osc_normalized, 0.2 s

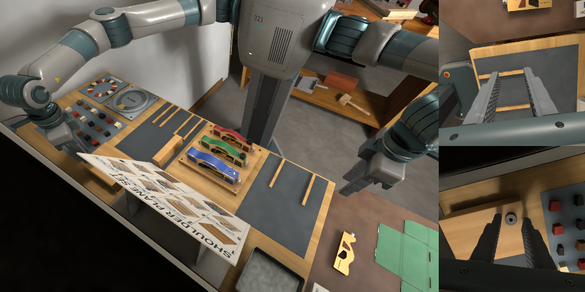R 784 -339 87, 0 0 -100, -40 -92 0, 34. L 492 407 169, 0 0 -100, 100 -2 0, 40. Base. Camera 870 210 649, -51 -28 -81, -51 86 3

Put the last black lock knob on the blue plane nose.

[0.009, 0.003, -0.059, 0.000, 0.000, 0.000, 0.47, 0.000, 0.000, 0.000, 0.000, 0.000, 0.000, 0.38, 0.000, 0.000, 0.000]
